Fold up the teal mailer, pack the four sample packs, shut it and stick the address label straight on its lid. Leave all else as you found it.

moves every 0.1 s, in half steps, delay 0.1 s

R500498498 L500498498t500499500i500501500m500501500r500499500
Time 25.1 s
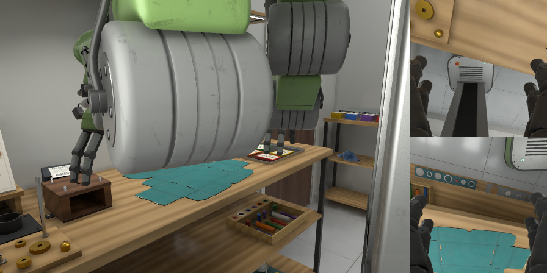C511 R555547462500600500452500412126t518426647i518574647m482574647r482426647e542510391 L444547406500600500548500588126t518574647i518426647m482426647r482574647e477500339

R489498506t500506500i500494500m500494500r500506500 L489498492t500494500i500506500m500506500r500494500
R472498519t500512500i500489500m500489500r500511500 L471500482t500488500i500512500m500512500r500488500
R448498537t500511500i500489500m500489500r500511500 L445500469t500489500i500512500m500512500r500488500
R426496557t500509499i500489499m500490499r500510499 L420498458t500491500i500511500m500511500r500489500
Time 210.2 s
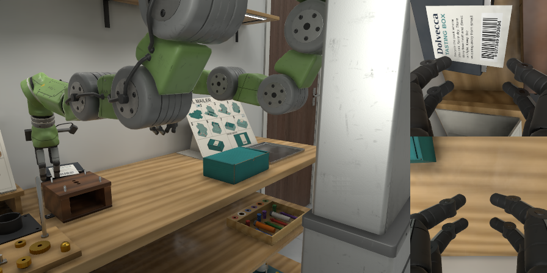C511 R462543506508599493432500426030t518477646i518523646m482523646r482477646e516501465 L377565464484596524553529420069t518543647i518458647m482457646r482543647e446505398

L502504498
L502510498
L502512498
L502514500
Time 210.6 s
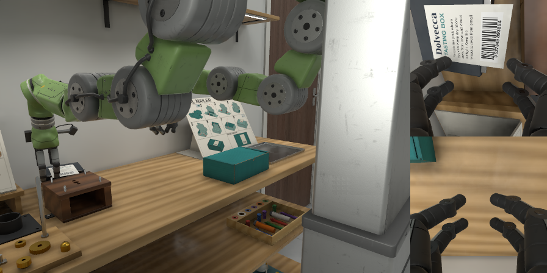C511 R462543506508599493432500426030t518477646i518523646m482523646r482477646e516501464 L377567464484596524553529420069t518543647i518458647m482457646r482543647e446506399

L500512500
L500510502
L500508502
L502506502
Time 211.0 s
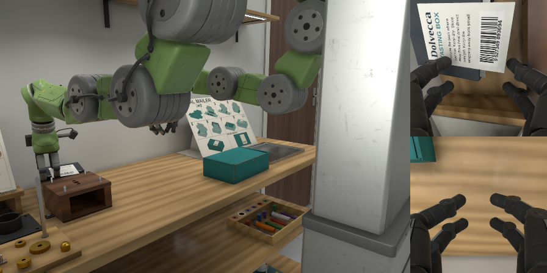C511 R462543506508599493432500426030t518477646i518523646m482523646r482477646e516501464 L376569465484596524553529420069t518543647i518458647m482457646r482543647e445506399

L502504500
hold
L502500498
hold
hold
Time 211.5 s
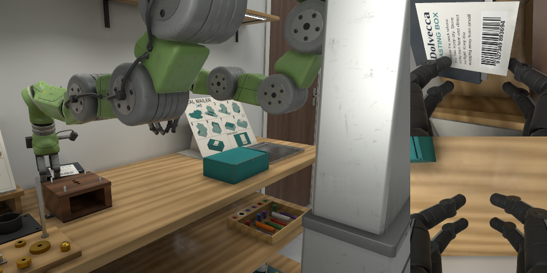C511 R462543506508599493432500426030t518477646i518523646m482523646r482477646e516501464 L376570466484596524553529420069t518542646i518458647m482457646r482543647e445506400

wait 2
L502496498507500505500
L502492498514500511500
L503488496518500512500
L503484496520500514500
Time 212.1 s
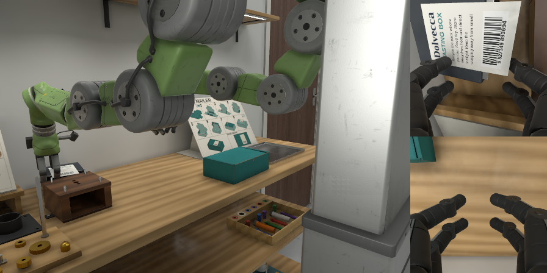C511 R462543506508599493432500426030t518477646i518523646m482523646r482477646e516501465 L376569466479593532551538423069t518543647i518458647m482457646r482543647e449511396

L503484494522500514500
L505486495524500515500
L505486495525500517500
L505484495523500517500
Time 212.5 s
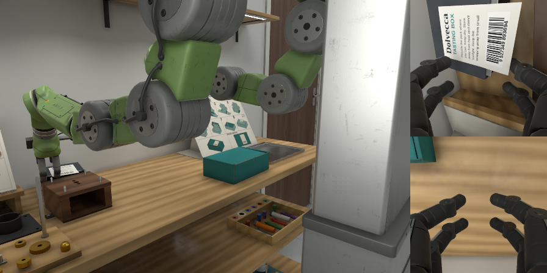C511 R462543506508599493432500426030t518477646i518523646m482523646r482477646e516501465 L376566465469583546546556431069t518543647i518458647m482457646r482543647e456521388

L505486495522500514500
L503488496522500514500
L503490496518500512500
L503492496513500509500
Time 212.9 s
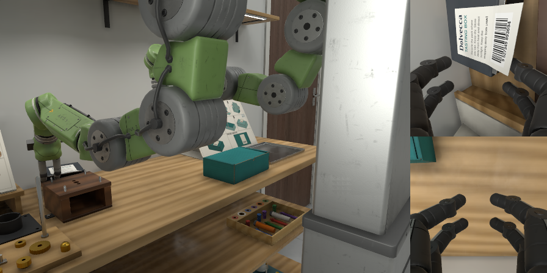C511 R462543506508599493432500426030t518477646i518523646m482523646r482477646e516501465 L377563465462572558540569440069t518543647i518458647m482457646r482543647e462527382

L503496496507500505500
hold
hold
hold
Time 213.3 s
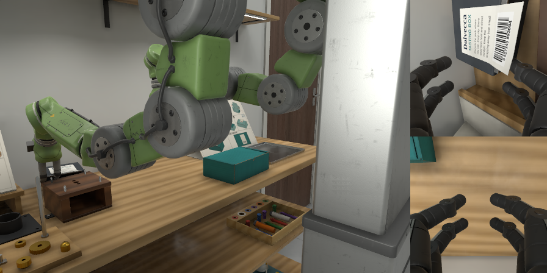C511 R462543506508599493432500426030t518477646i518523646m482523646r482477646e516501465 L377563465460569560538572442069t518543647i518458647m482457646r482543647e463529380

Lt500498500i500503500m500503500r500497500
L505500497t500492500i500510499m500511500r500490499
Lt500495500i500505500m500505500r500495500
L503500496t500494499i500508499m500508499r500492499
L503500496t500498500i500501500m500501500r500499500
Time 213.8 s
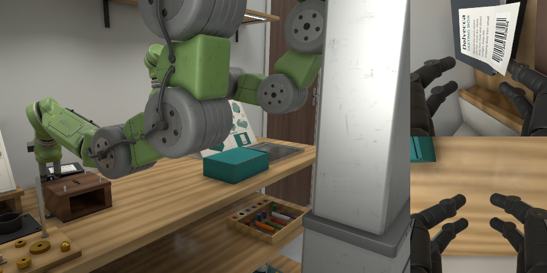C511 R462543506508599493432500426030t518477646i518523646m482523646r482477646e516501465 L377563464460569560538572442057t518537647i518464647m482464646r482536646e463529380

L505502497t500496500i500506500m500506500r500494500
L505502497t500490499i500515498m500515498r500485498
L503502496502500500500t500496500i500504500m500504500r500496500
L503502496t500498500i500503500m500502500r500497500
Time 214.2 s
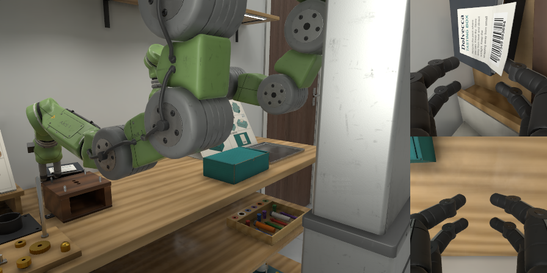C511 R462543506508599493432500426030t518477646i518523646m482523646r482477646e516501465 L377563464460569560538572442040t518530646i518474646m482474645r482526646e464529380

L505502497t500494499i500507499m500507499r500493499
L505500497t500500501i500500501m500499501r500501501
L503500496t500495500i500507499m500507499r500493499
L503500496t500500501i500499501m500499501r500501501
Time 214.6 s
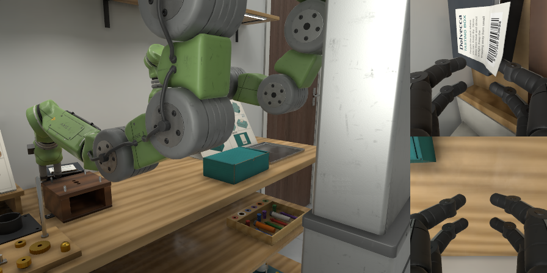C511 R462543506508599493432500426030t518477646i518523646m482523646r482477646e516501465 L378564463460569561538573443035t518527646i518476646m482476646r482524646e464530379

L503500496t500498500i500503500m500502500r500497500
L505500497t500492498i500512497m500511497r500489497
L505500497t500495500i500504500m500503500r500496500
L503500496i500501501m500502501r500499501
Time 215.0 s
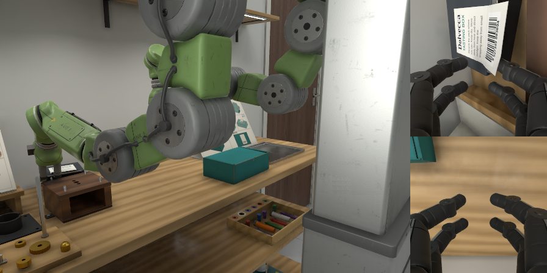C511 R462543506508599493432500426030t518477646i518523646m482523646r482477646e516501465 L378565463460569561538573443022t518522646i518483645m482482645r482517645e465530379

L503500496t500498501i500499502m500500502r500500502
L503502496t500496500m500502501
L505502497t500496500i500504500m500504500r500496500
Lt500496500m500504500r500496500
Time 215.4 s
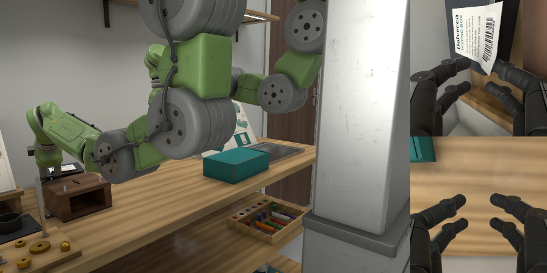C511 R462543506508599493432500426030t518477646i518523646m482523646r482477646e516501465 L378565462460569561538573443019t518518646i518483647m482483646r482517647e465531378

L505500497t500496500i500505500m500504500r500495500
L503500496t500496500i500504500m500504500r500496500
L503502494t500496500i500505500m500504500r500495500
L503502496502500502500t500496500i500505500m500504500r500495500
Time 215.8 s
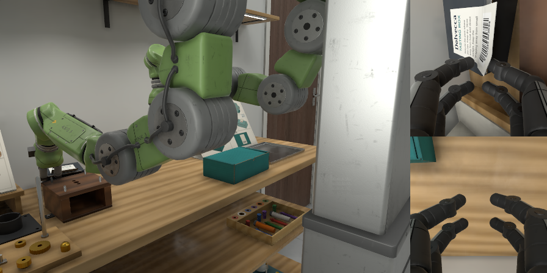C511 R462543506508599493432500426030t518477646i518523646m482523646r482477646e516501465 L379566462460569561538573443009t518513646i518488647m482488646r482512647e466531378

L503502496t500496500i500505500m500504500r500495500
Lt500496500i500505500m500504500r500495500
L502498498t500496500i500504500m500504500r500496500
Lt500496500m500504500
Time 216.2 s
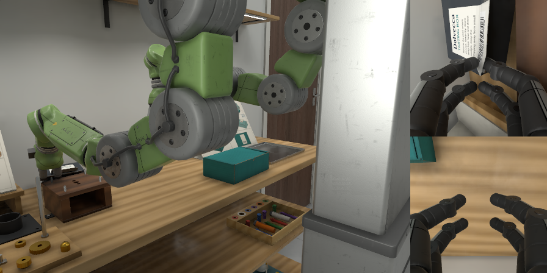C511 R462543506508599493432500426030t518477646i518523646m482523646r482477646e516501465 L379566462460568561538573443000t518508646i518493647m482492647r482507647e466532377

Lt500497498i500507497m500505497r500494497
Lt500490495i500518491m500516492r500483491
Lt500483490i500527484m500525485r500474484
Lt500481489i500528482m500527483r500472482
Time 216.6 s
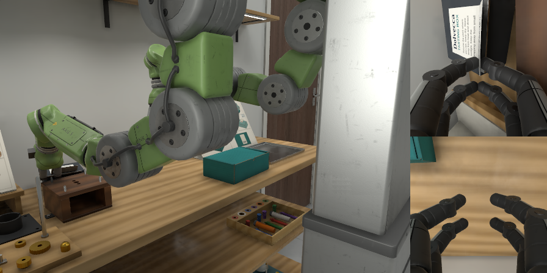C511 R462543506508599493432500426030t518477646i518523646m482523646r482477646e516501465 L379566462460568561538573443000t518507646i518495647m482494646r482505646e466532377

L502494498
L502488500i500527483r500473483
L500482502t500482490m500526484
L500478502502500500500
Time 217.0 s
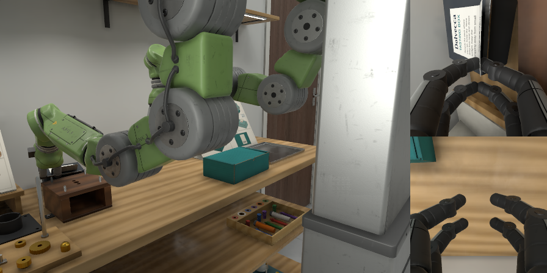C511 R462543506508599493432500426030t518477646i518523646m482523646r482477646e516501465 L379565462459568561538573443000t518506645i518496646m482494645r482504646e466531378

L499474504
L499474504502500502500
L499470504504500503500
L499470504504500503500
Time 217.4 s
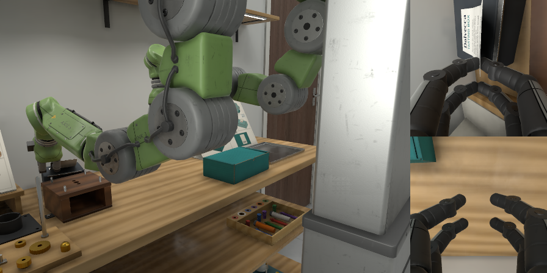C511 R462543506508599493432500426030t518477646i518523646m482523646r482477646e516501465 L378560463459567562537574444000t519506645i518496646m482494645r482504646e465530378

L497464504504500503500
L500462500507500505500
L508458489518500512500
L522458480527500517500
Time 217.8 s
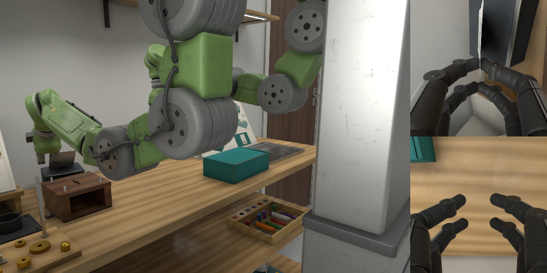C511 R462543506508599493432500426030t518477646i518523646m482523646r482477646e516501465 L378551463456560567533580450000t519506645i518496646m482494645r482504646e467530377

L546462482527498519500
L571470489523496517500
L589484503516494511500
L599494513507492505500
